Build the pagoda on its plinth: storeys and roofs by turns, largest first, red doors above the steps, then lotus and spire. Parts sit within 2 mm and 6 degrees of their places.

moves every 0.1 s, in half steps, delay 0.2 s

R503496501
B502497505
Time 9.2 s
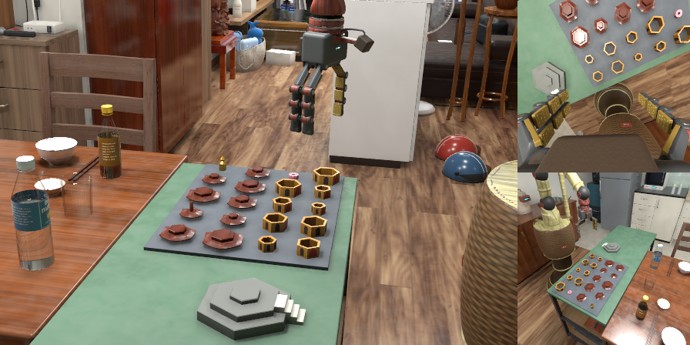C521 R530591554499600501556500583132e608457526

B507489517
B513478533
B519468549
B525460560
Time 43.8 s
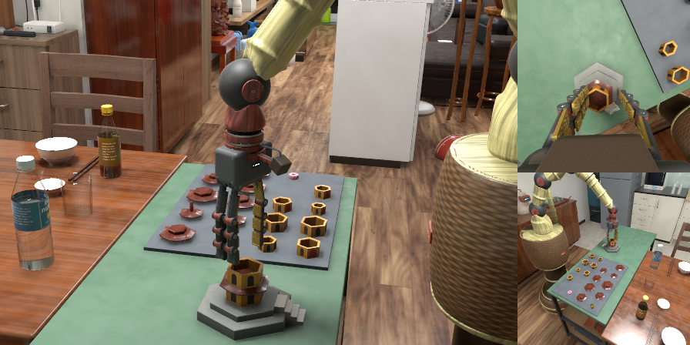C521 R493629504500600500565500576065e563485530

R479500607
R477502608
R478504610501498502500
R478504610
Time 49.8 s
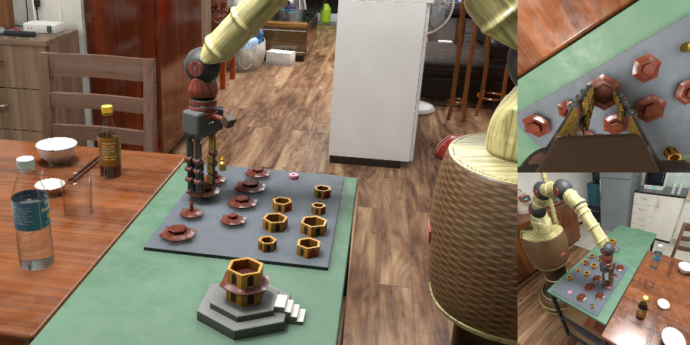C521 R468646614499600500561500579040e546508587

R522458405502502499500
R523464403499502498500
R523466403
R526468404497502499500
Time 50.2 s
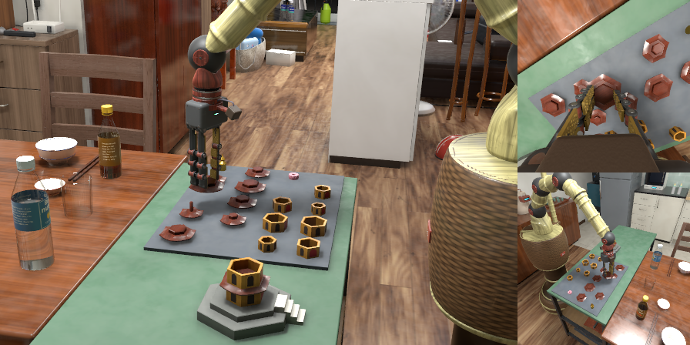C521 R472637598498600501561500579040e550498578

R525470402
R525470402
R525470402499502498500
R525472402
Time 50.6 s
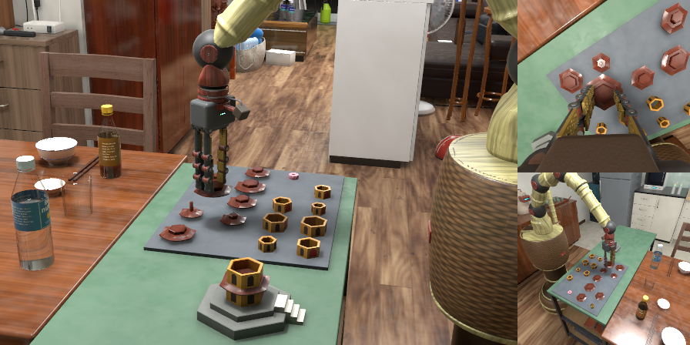C521 R477631577499600501562500578040e555490566

R523474403
R525474402
R525476402498502501500
R525478402
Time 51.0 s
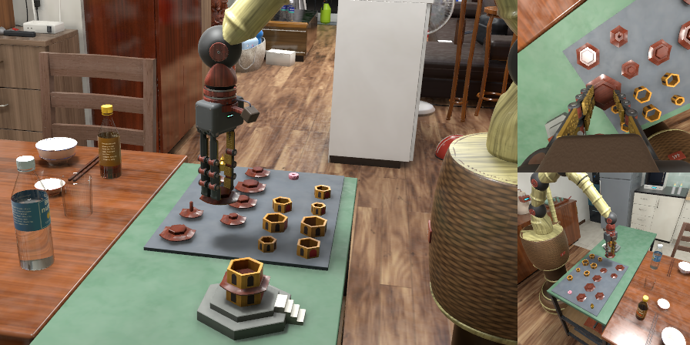C521 R481625556499600501563500577040e560484555

R525482402497502499500
R525484402
R527488401
R526490399
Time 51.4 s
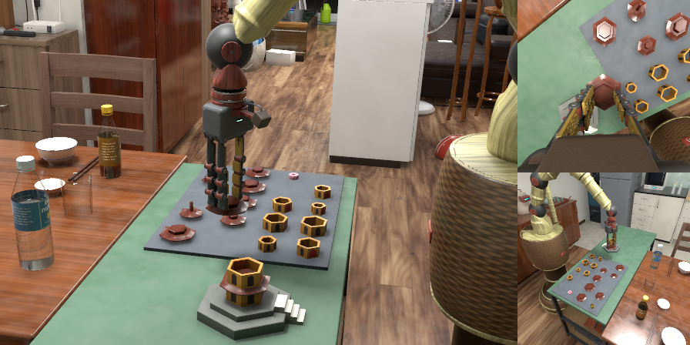C521 R486621534499600501564500577040e564481545

R526494399498502501500
R523500403
R521508412
R518514427
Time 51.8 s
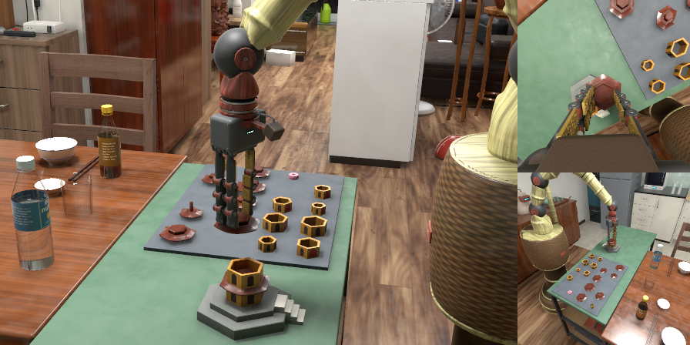C521 R491620512499600501565500576040e567480535

R514518452
R507516477
R504508494
hold
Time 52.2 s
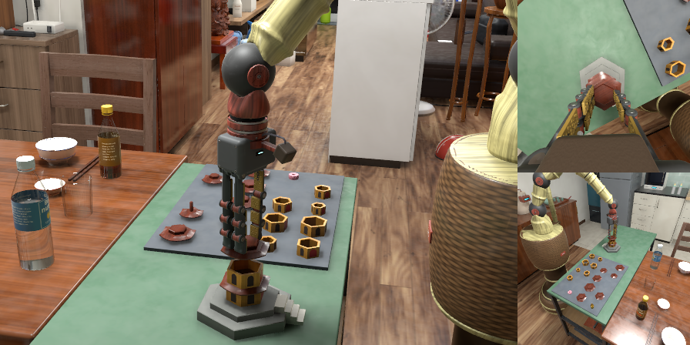C521 R495623497499600501565500576040e567482527

hold
hold
hold
hold
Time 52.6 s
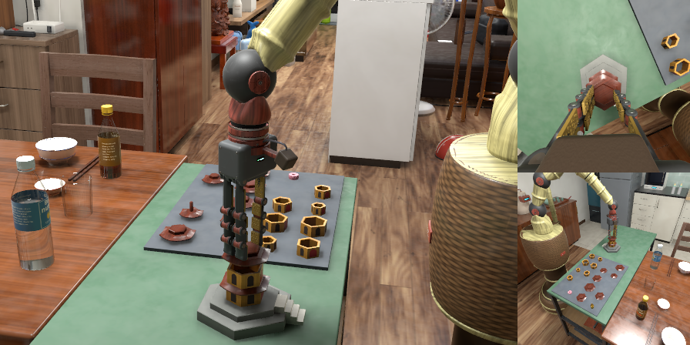C521 R495625495499600500565501576040e567483526

hold
hold
hold
R502496504
R502496506
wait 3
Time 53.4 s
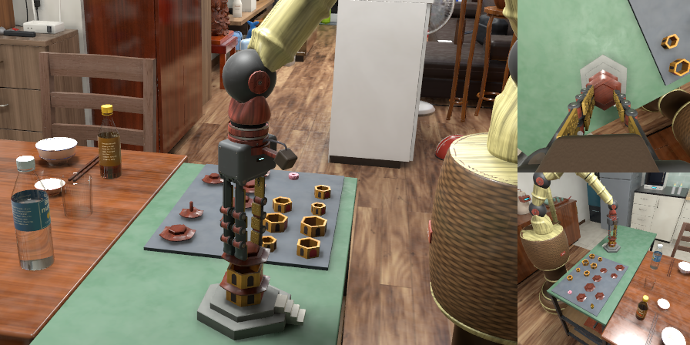C521 R495625496499600500565501576040e567483526

R502508499
R502518499
R502520499
R500512500
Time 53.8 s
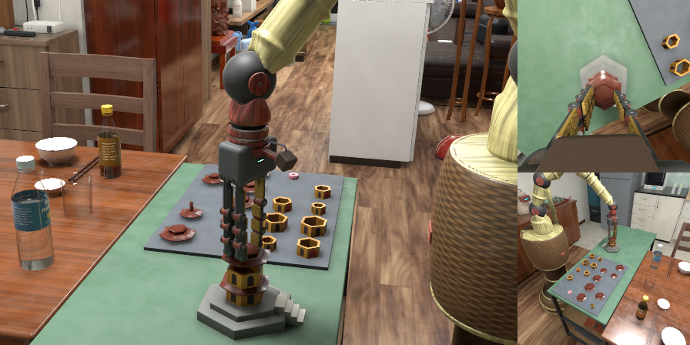C521 R495626496499600500565501576040e566484526

R503504503
R504502505
R504500505
R503500503500500500510
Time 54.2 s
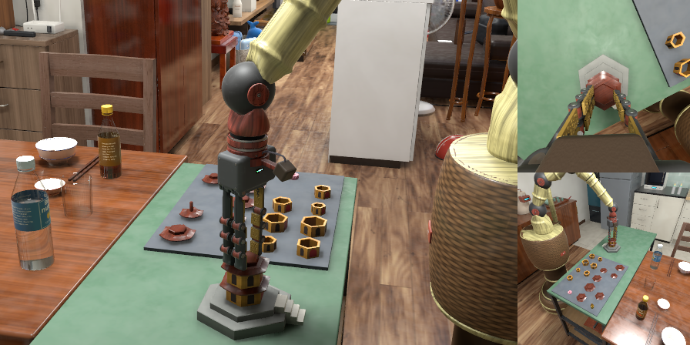C521 R495630496499600500565501576040e565486526

hold
R503498501
hold
hold
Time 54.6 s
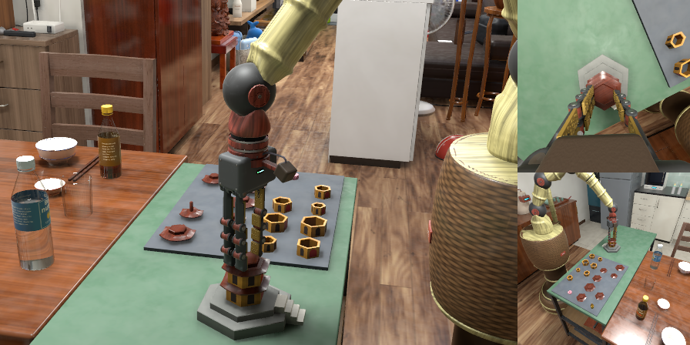C521 R495630496499600500565501576040e565486526

hold
hold
hold
R503486501
R504476505
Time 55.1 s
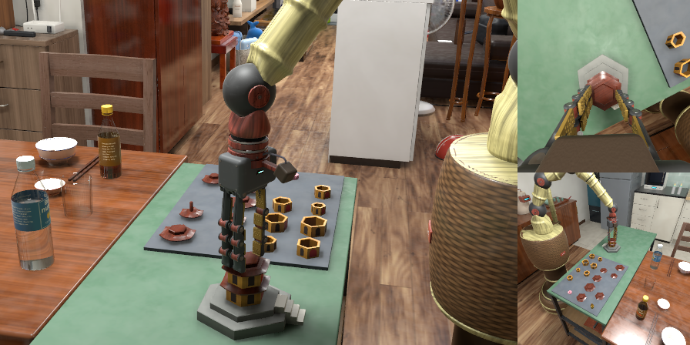C521 R495630496499600500565501576050e564486526

R511468519
R519470540500496500518
R530478563500484500500
R537488580500474500500
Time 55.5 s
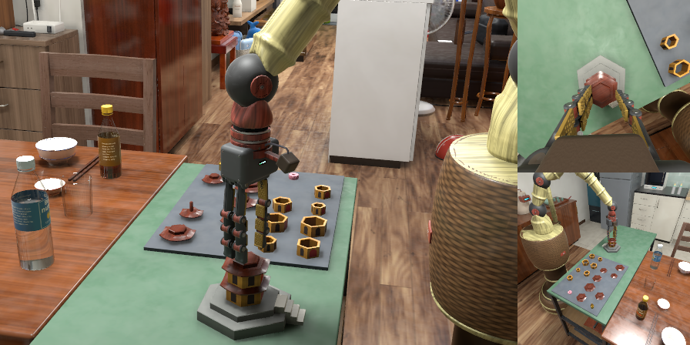C521 R497626498499600500565501576050e567484527

R542496586500468500500
R543500588502466499500
R543504588501466497500
R543508588501466497500
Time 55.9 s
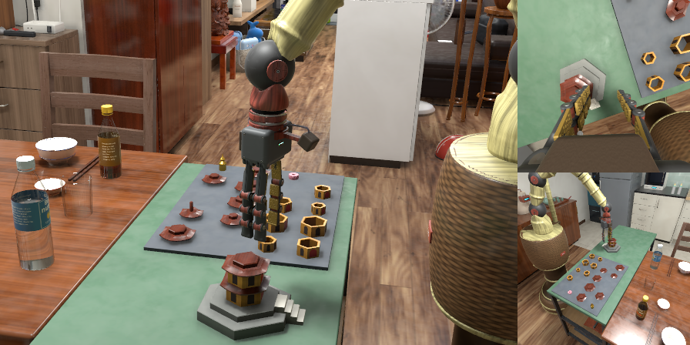C521 R504624515498600499549501587062e572478535

R543510588502464499500
R543512588502464499500
R542512586502464499500
R542516586502466499500
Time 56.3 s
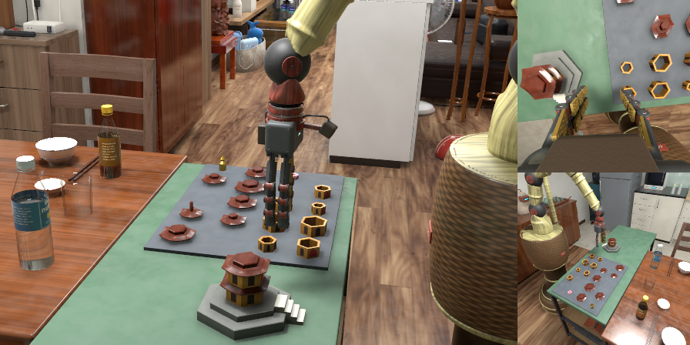C521 R513627534499600499524501597068e576474544

R544518586500466500500
R542518586500464500500
R542520586503464501500
R541524585503466501500
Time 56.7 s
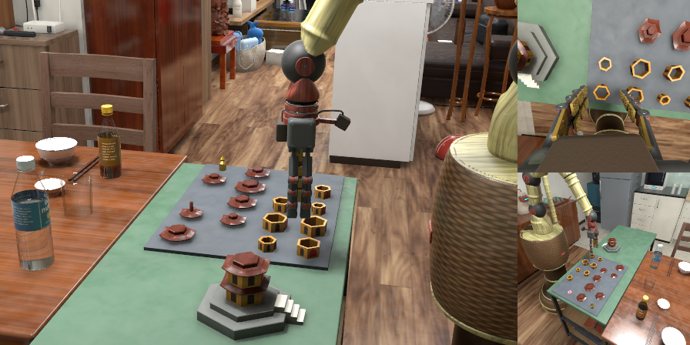C521 R521631552500600499499501600068e578473553

R537528575502476499500
R532528564502484499500
R521526543
R511520521
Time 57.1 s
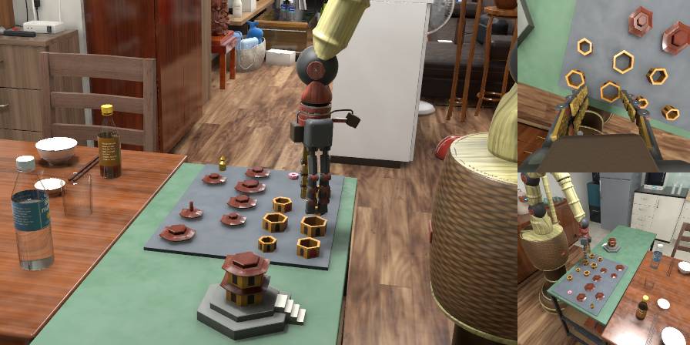C521 R529637569500600499477501597068e578475562

R505510507
hold
hold
hold
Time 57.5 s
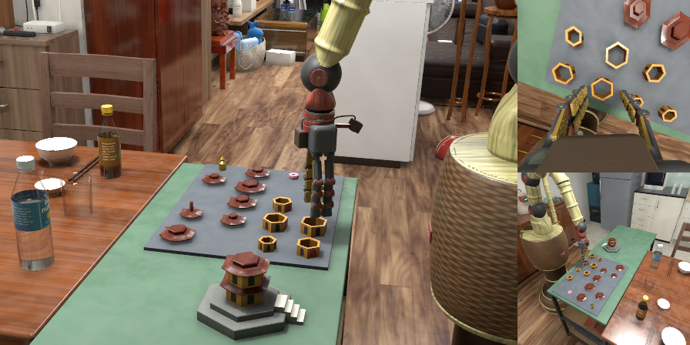C521 R531641573500600500475500597068e576477566

hold
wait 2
R502508499
R503522497
R503534497
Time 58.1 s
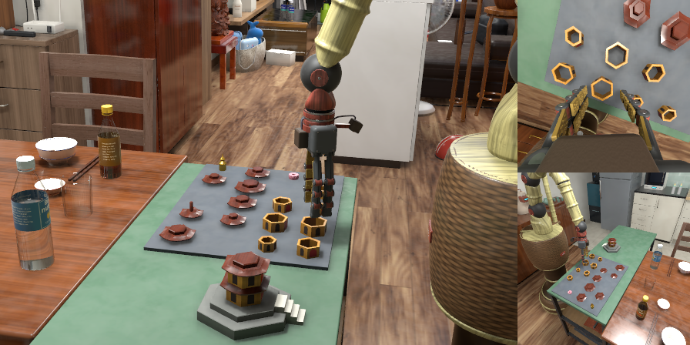C521 R531641573500600500476500597068e576477566

R501536497501500502476
R502530499
R504520500
hold
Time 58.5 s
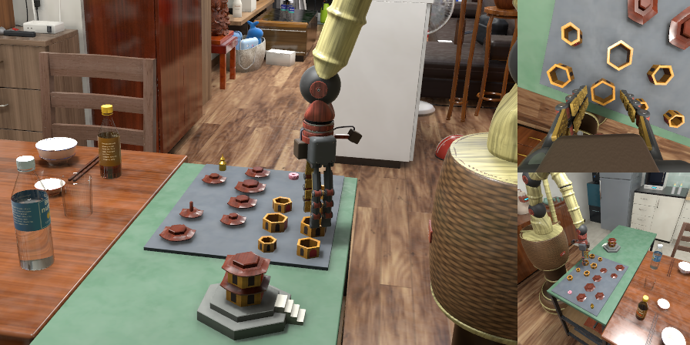C521 R531647572500600500476500597068e572482566

R503500501
hold
hold
hold
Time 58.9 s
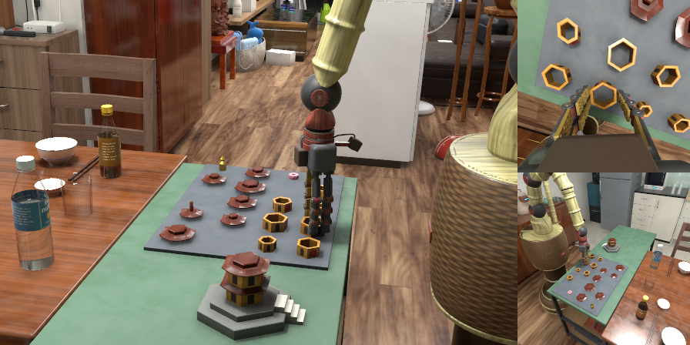C521 R531650572499600501476499597052e570484566

R503498501500500500492
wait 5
R503500501
hold
hold
R503490501
R501476497
